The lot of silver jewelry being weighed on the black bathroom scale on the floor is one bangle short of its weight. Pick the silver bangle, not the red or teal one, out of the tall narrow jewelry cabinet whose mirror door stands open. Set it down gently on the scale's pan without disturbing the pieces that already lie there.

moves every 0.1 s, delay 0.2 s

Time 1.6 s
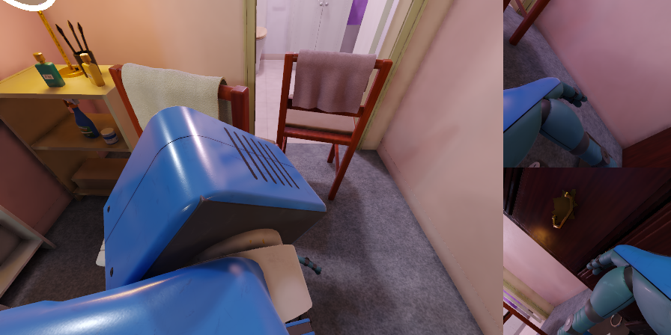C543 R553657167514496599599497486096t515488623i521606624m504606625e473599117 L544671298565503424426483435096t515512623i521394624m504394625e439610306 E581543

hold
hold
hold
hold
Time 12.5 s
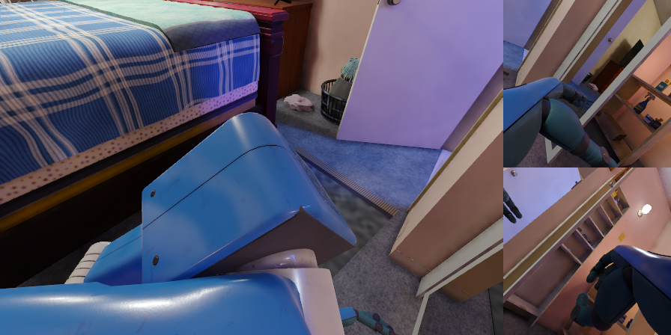C542 R570642211570557542549418529012t517528606i518566608m506543574e451612159 L557635262568513428427503432096t515512623i521394624m504394625e431602286 E586542

B525487539
B534482552
B539480561
B541479565
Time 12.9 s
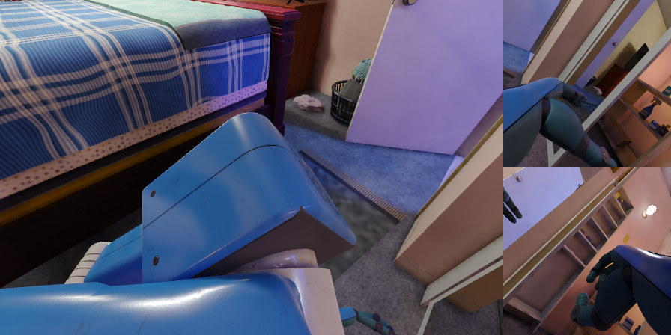C542 R570641211571557542549418530012t517528606i518566608m506543574e455612156 L558634261568513428427503432096t515512623i521394624m504394625e432602284 E586542

B540480563
B535482555
B527486544
B516491527
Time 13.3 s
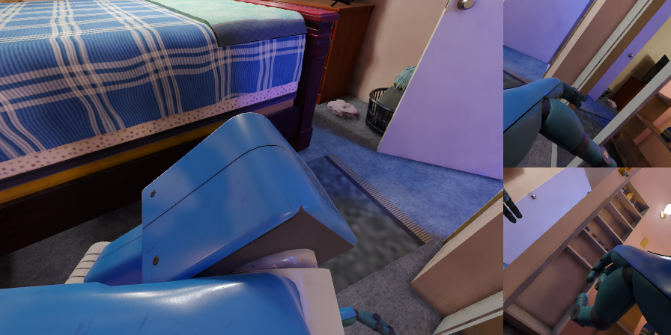C542 R570642212570557542549418529012t517528606i518566608m506543574e454612157 L557635262568514428427503432096t515512623i521394624m504394625e432602285 E586542

B506497511
hold
hold
hold
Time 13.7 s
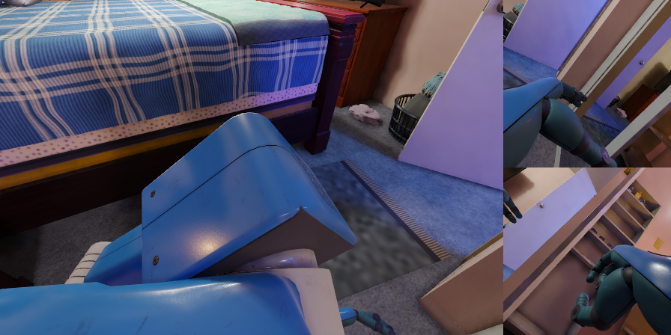C542 R570642212570557542549418529012t517528606i518566608m506543574e451612159 L557635262568514428427503432096t515512623i521394624m504394625e431602287 E586542

hold
hold
hold
E492500
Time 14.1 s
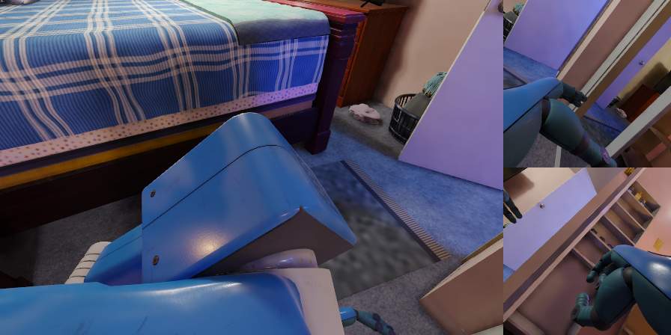C542 R570642211570557542549418529012t517528606i518566608m506543574e451612159 L558635262568513428427503432096t515512623i521394624m504394625e431602286 E586542

E473502
E446504
E415506
E387507
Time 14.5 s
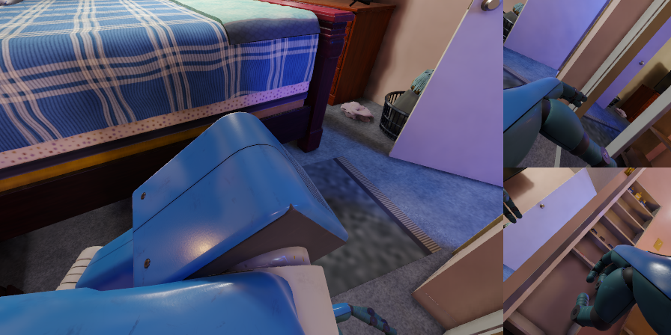C542 R571642219566557548546418534012t517528606i518566608m506543574e458612154 L554634267574513435434503425096t515512623i521394624m504394625e426601280 E580542

E364509
E348510
E340510
E340510
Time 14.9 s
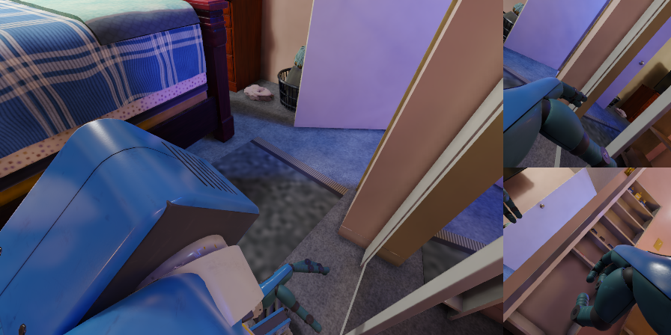C544 R565641258532557576522418553012t517528606i518566608m506543574e501611144 L525634291598513482482503402096t515512623i521394624m504394625e409601235 E549544

E350510
E367509
E391507
E421505
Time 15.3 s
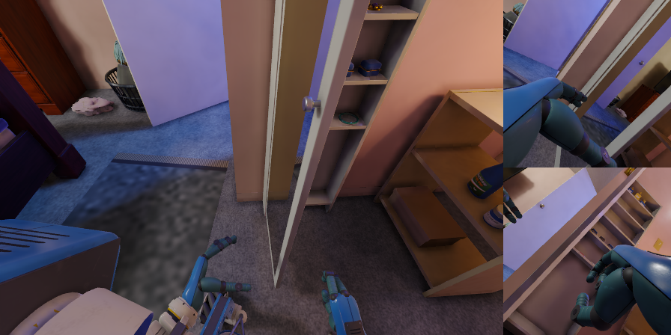C547 R531640293478557579484418555012t517528606i518566608m506543574e551610164 L480633294587513547547503412096t515512623i521394624m504394625e423600179 E511547

E453503
hold
hold
hold
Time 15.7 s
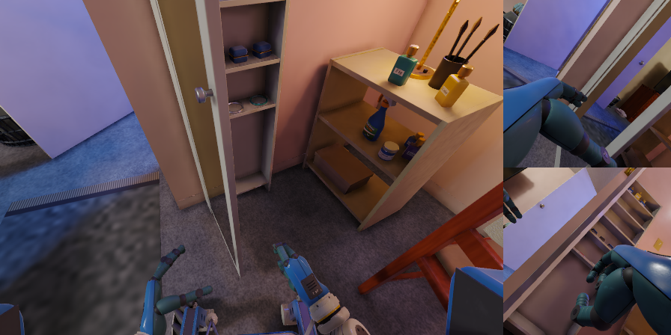C548 R512639300458557570470418549012t517528606i518566608m506543574e566610181 L462632287572513568569503427096t515512623i521394624m504394625e439599161 E495548

hold
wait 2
R502496508501502498500
R504492517502505496500
R505489523502507494500
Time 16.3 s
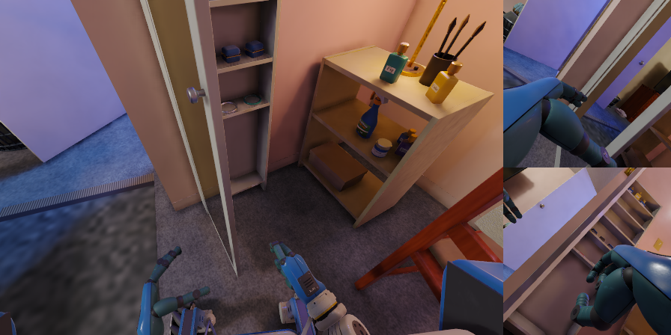C548 R512639300457557570469418549012t517528606i518566608m506543574e567610183 L462632287571513569569503428096t515512623i521394624m504394625e439599160 E495548

R506487526502508493500
R508484530502509492500
R509481534503511491500
R510477538503513492500
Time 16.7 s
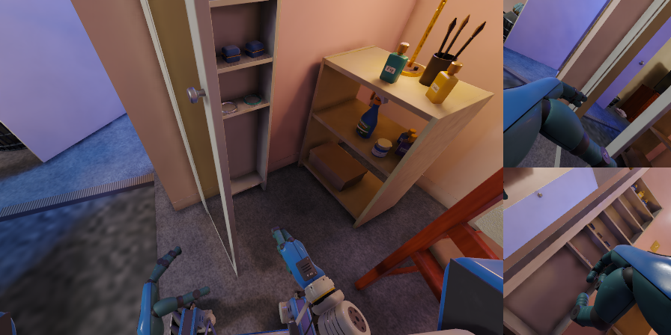C548 R515635311470558576467419549012t517528606i518566608m506543574e569615190 L462632287571513569569503428096t515512623i521394624m504394625e439599160 E495548

R511474540502514493500
R510472541501514493500
R508471541499513494500
R505472541497511496500
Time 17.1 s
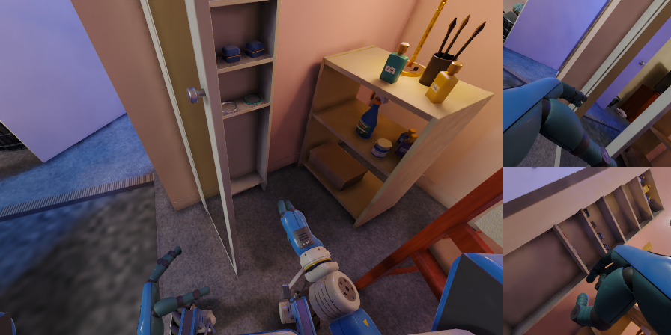C548 R520625328492558581468421553012t517528606i518566608m506543574e575624208 L462632287571513569569503428096t515512623i521394624m504394625e439599160 E495548

R500472542495509498500
R494474542493506500500e494508570
R488475542491502501500
R482476540491497502500
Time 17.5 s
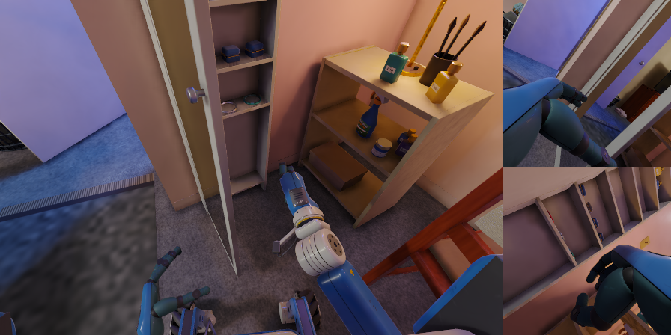C548 R521613346507562578472426561012t517528606i518566608m506543574e574629237 L462632287571513569569503428096t515512623i521394624m504394625e439599160 E495548

R476475538491494503500
R473475534491491504500
R471474531492489506500
R472473527493489507500
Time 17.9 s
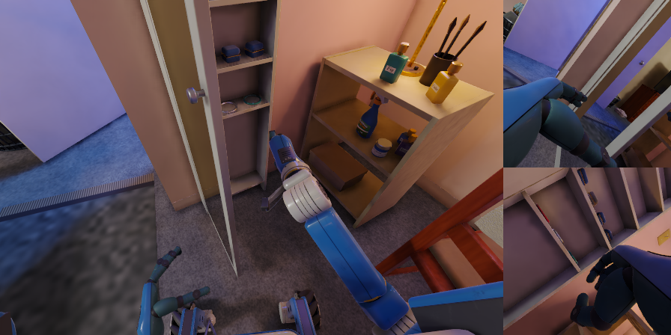C548 R512603363501572569471434570012t517528606i518566608m506543574e569626266 L462632287571513569569503428096t515512623i521394624m504394625e439599160 E495548

R474473524494489507500
R478475519496490507500
R482477514497492506500
R485480511497493506500
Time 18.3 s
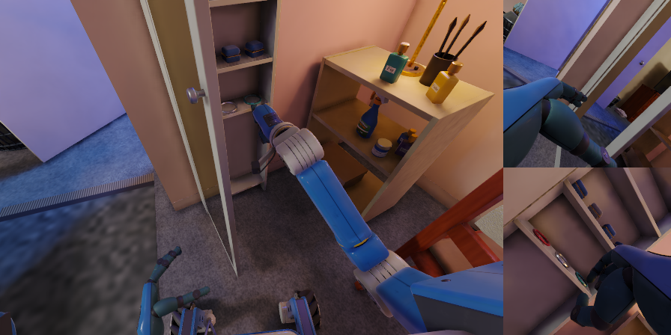C548 R500593374483578560465439571012t517528606i518566608m506543574e566618284 L462632286571513569569503428096t515512623i521394624m504394625e440599160 E495548

R488483509498494505500
R493490505
R498495501500499501500
hold
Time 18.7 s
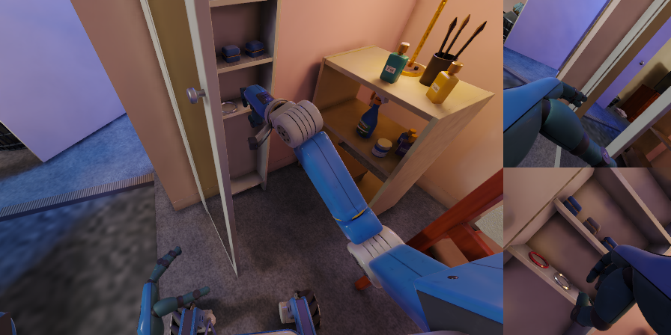C548 R493586378472579555463439570012t517528606i518566608m506543574e564613291 L462632286571513569569503428096t515512623i521394624m504394625e440599160 E495548

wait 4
R500498499
hold
hold
R497501505498500499500
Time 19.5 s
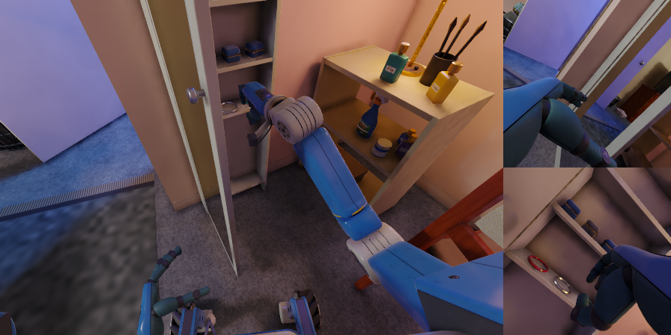C548 R493585378472579554463439570012t517528606i518566608m506543574e564613291 L462632286571513569569503428096t515512623i521394624m504394625e439599160 E495548

R494504512495500498500
R492505515493500497500
R491506517493500496500
R490507520492500495500
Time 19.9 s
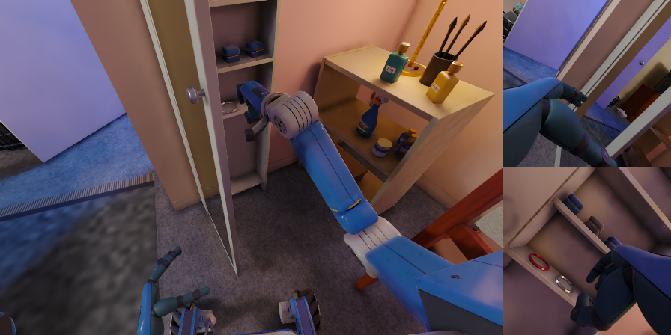C548 R491587382474583549462444574012t517528606i518566608m506543574e561610295 L462632286571514569569503428096t515512623i521394624m504394625e439599160 E495548

R489509523491500495500
R487509525490500495500
R486510526489500494500
R487510526489500494500
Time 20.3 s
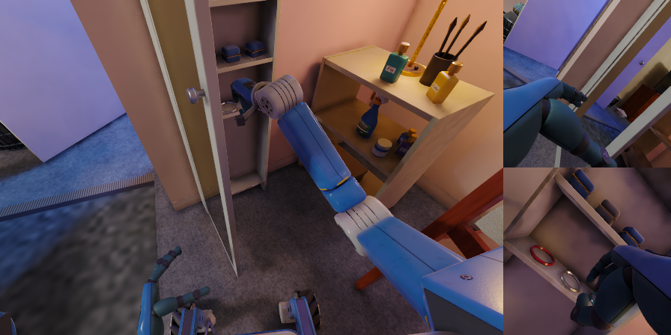C548 R486592392480591537458458580012t517528606i518566608m506543574e555601304 L462632286571514569569503428096t515512623i521394624m504394625e440599160 E495548

R489509523491500495500
R490508518492500496500e489473516
R493507514493500496500e494473515
R496505511494500497500e493478512
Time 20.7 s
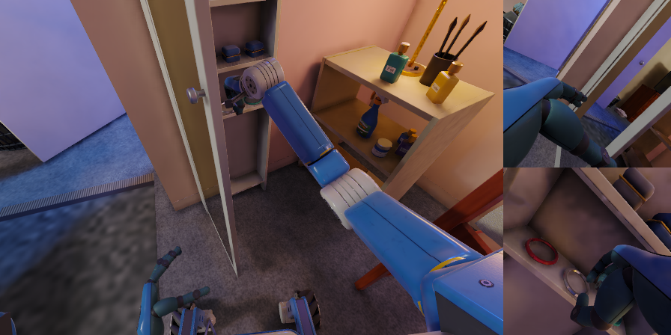C548 R481597401488597523455474585012t517528606i518566608m506543574e548589312 L462632286571513569569503428096t515512623i521394624m504394625e440599160 E495548

R496505508495500498500
R497504506495500498500
R498502505496500498500
R499500503
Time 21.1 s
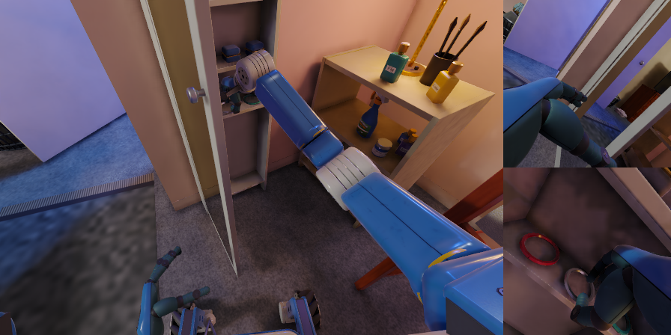C548 R479600405492599514454484587012t517528606i518566608m506543574e544581316 L462632286571513569569503428096t515512623i521394624m504394625e440599160 E495548

hold
hold
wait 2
R501499498
R501499496499500499500
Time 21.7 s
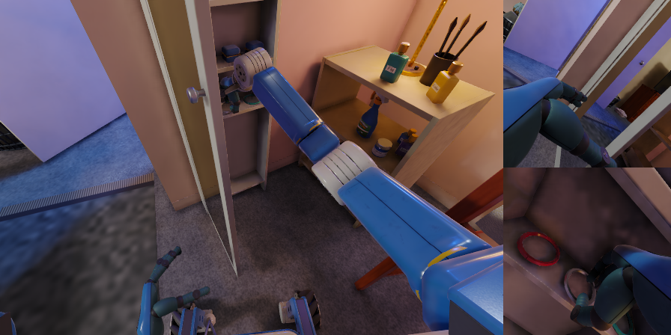C548 R479601406493599513454486588012t517528606i518566608m506543574e543580316 L462632286571513569569503428096t515512623i521394624m504394625e440599160 E495548

R502498494498500499500e505497502
R502498494497500499500e506494503
R502499495497500498500e504493503
R501500495496500497500
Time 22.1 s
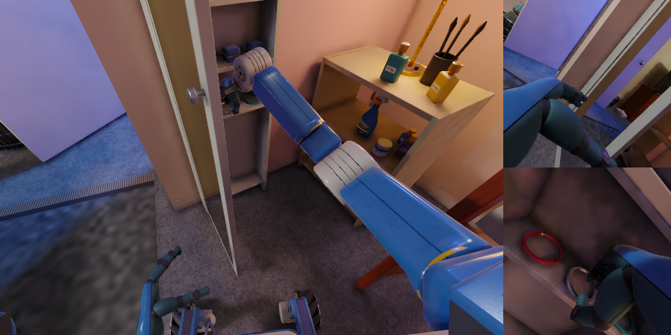C548 R480601404495599510454489588012t517528606i518566608m506543574e544579317 L462632286571513569569503428096t515512623i521394624m504394625e440599160 E495548

R501501495495500497500
R501502496494500498500
R501502498495500498500
R500501499496500498500
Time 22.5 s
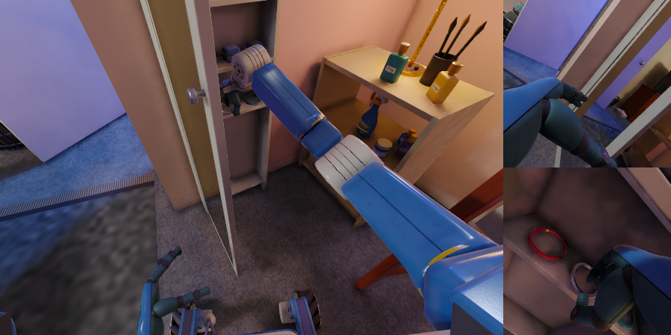C548 R480602402499600503454497588012t517528606i518566608m506543574e543576317 L462632286571513569569503428096t515512623i521394624m504394625e440599160 E495548

R500502499496500498500
R500502500
R501502500
R501502500
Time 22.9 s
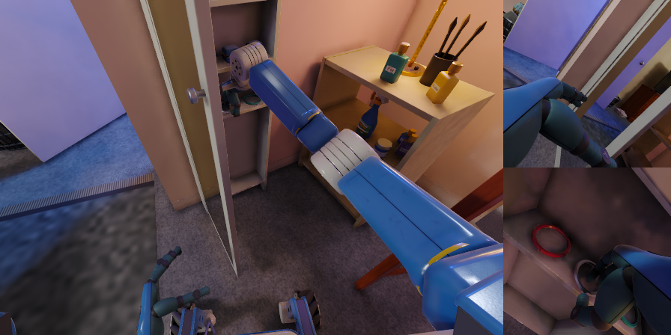C548 R480603401501600498453503588012t517528606i518566607m506543574e541574318 L462632286571513569569503428096t515512623i521394624m504394625e440599160 E495548

R500498499
Ri499501501
hold
hold
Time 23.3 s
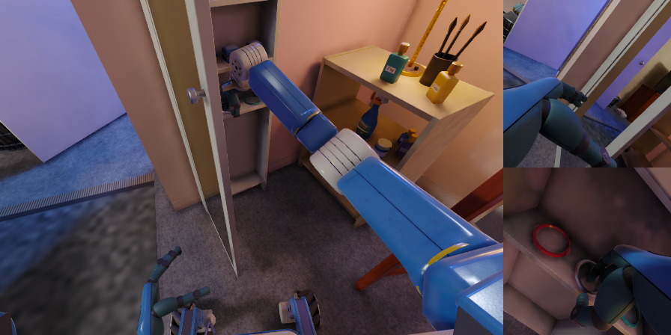C548 R480603401501600498453503588012t517528606i517566608m506543574e541574318 L462632286571513569569503428096t515512623i521394624m504394625e440599160 E495548

R501499500
hold
Rt500505500i500495500
hold
Ri501495500
Rt500502500i501495500
Ri501495500
